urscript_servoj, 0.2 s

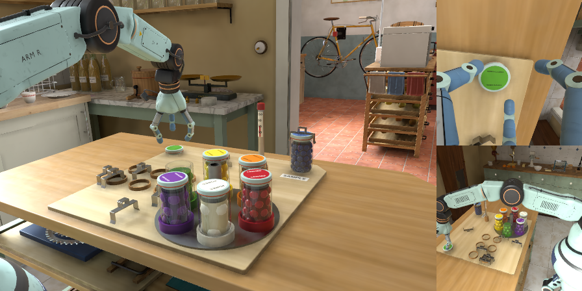R joints -13 64 41 6 58 30, 722 194 65, 19 15 -97, 93 -35 12, 79, tips 0 -48 147, 41 24 147, -41 24 147. Torso joints 318. Base. Camera -143 -511 366, 81 51 -30, 52 -85 -4
servoj([-0.2257, 1.1252, 0.7118, 0.1066, 1.0169, 0.5236])
rq_move(113)
set_thumb([0.000, -0.048, 0.147])
set_index([0.041, 0.024, 0.147])
set_middle([-0.041, 0.024, 0.147])
set_torso([0.318])
set_base([0.000, 0.000, 0.0000])

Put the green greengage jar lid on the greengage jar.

servoj([-0.2255, 1.1307, 0.7182, 0.1075, 1.0031, 0.5218])
rq_move(112)
set_index([0.042, 0.024, 0.147])
set_middle([-0.040, 0.023, 0.147])
